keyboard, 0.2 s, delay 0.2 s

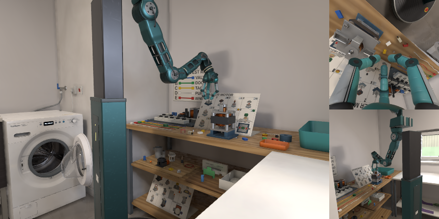R 273 52 1282, -5 99 12, -82 -11 56, 22, tips 0 -19 153, 17 10 153, -17 10 152. Base. Camera 296, 0 10 99, 100 0 0

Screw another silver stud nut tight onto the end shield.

> a13 f19 w20 k1 q13 l1 x1
